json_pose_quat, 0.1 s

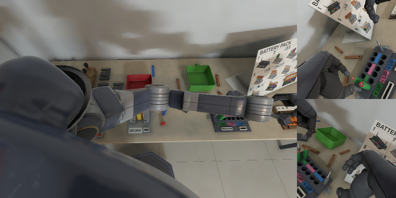R 614 -304 992, -8 33 -94, 55 80 23, 40, tips 15 19 125, 24 74 126, 6 74 125, -10 40 66, -21 39 60. L 509 -140 986, 1 -1 -100, -100 -9 -1, 10, tips 15 -29 124, 16 -64 126, 7 -44 65, -10 -42 57, -21 -41 52. Base. Head 34 60. Camera 90 34 1527, 41 27 -87, 55 -83 0
{"right": {"position": [0.614, -0.304, 0.992], "rotation": [0.086, -0.278, -0.945, -0.148], "gripper": 0.040, "thumb": [0.015, 0.019, 0.125], "index": [0.024, 0.074, 0.126], "middle": [0.006, 0.074, 0.125], "ring": [-0.010, 0.040, 0.066], "little": [-0.021, 0.039, 0.060]}, "left": {"position": [0.509, -0.140, 0.986], "rotation": [0.002, -0.739, 0.673, -0.006], "gripper": 0.010, "thumb": [0.015, -0.029, 0.124], "index": [0.016, -0.064, 0.126], "middle": [0.007, -0.044, 0.065], "ring": [-0.010, -0.042, 0.057], "little": [-0.021, -0.041, 0.052]}, "base": [0.000, 0.000, 0.000], "head": [0.586, 1.056]}

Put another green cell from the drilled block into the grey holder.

{"right": {"rotation": [0.086, -0.278, -0.945, -0.147], "ring": [-0.010, 0.040, 0.067]}, "left": {"position": [0.517, -0.104, 1.015], "rotation": [0.003, -0.750, 0.661, -0.005], "thumb": [0.015, -0.030, 0.124], "index": [0.016, -0.065, 0.126], "middle": [0.007, -0.044, 0.071], "ring": [-0.010, -0.041, 0.061], "little": [-0.021, -0.040, 0.057]}, "head": [0.587, 1.055]}
